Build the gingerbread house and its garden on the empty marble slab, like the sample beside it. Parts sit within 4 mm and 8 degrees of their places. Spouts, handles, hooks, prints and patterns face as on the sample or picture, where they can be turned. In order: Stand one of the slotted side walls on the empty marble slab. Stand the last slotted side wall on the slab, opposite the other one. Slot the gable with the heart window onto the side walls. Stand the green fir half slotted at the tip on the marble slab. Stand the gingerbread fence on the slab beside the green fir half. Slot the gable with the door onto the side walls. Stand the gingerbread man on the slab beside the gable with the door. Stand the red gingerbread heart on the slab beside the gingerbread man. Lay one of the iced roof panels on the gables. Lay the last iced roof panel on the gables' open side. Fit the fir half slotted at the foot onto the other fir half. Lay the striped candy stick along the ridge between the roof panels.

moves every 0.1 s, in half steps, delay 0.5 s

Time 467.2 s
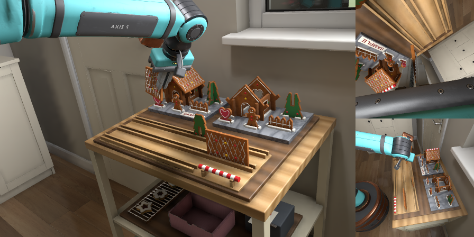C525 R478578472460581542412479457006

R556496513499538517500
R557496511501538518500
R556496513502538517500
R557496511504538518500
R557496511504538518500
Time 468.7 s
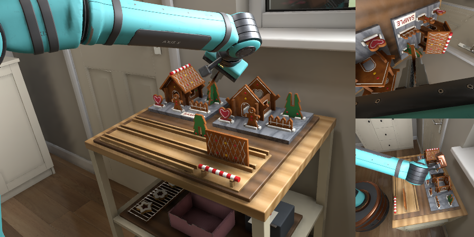C525 R519580481479565573431437535006

hold
hold
hold
R501504498
R506512495
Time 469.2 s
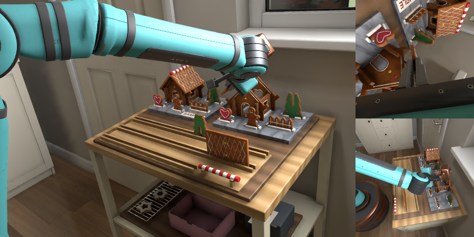C525 R529589483490558581445429544006

R509518492
R509520492
R505516494
R501510496
hold
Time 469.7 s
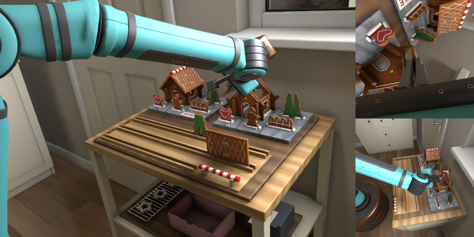C525 R529589483492558581446429545006

R498498499
hold
hold
R498498499500500500514
hold
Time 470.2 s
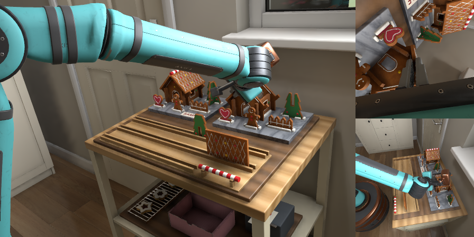C525 R531594482492558581446429545006

hold
hold
R496496495
R494490485
R490486470500502497500
R486480456498508496500
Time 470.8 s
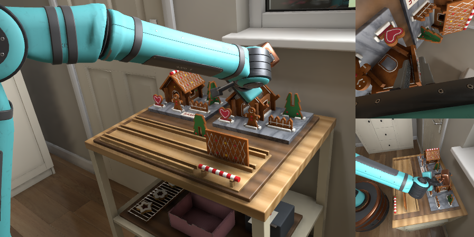C525 R531594482492558581446429545020

R484482452494516495500
R483486457490526493500
R485494463486534489500
R484498465483538489500
R484496465483538489500
R484496465482538491500
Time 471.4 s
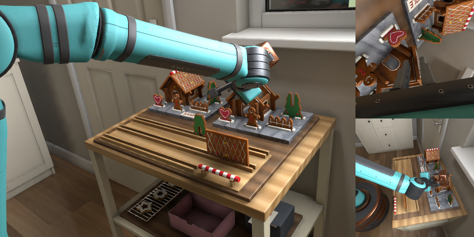C525 R530592477494558581446430546020

R482498464482538491500
R482500461480540493500
R482500461480538493500
R482500461479538494500
R482500461481538495512
